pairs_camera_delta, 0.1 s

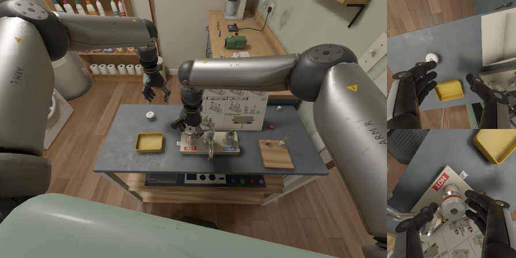R -12 10 688, -3 56 83, -71 -59 38, 60, tips 0 -36 144, 23 35 146, 0 41 147, -23 36 146. L -174 -155 753, 1 59 81, 96 23 -18, 58, tips 0 39 145, 23 -37 146, 0 -37 147, -23 -37 146. Base. Head 11 53. Camera 677, 0 -60 -80

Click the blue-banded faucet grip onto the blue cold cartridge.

R: position x=+0 y=+0 z=+0 grip=-2 thumb thumb_x=+0 thumb_y=-2 thumb_z=+1 index index_x=+0 index_y=+3 index_z=+1 middle middle_x=+0 middle_y=-4 middle_z=+0 ring ring_x=+0 ring_y=+0 ring_z=+1 | L: position x=+0 y=+0 z=+0 rotation rx=+0.0 ry=-0.1 rz=+0.0 grip=+1 thumb thumb_x=+0 thumb_y=+0 thumb_z=+0 index index_x=+0 index_y=+0 index_z=+0 middle middle_x=+0 middle_y=+0 middle_z=+0 ring ring_x=+0 ring_y=+0 ring_z=+0 | base forward=+0 left=+0 turn_left=+0.0
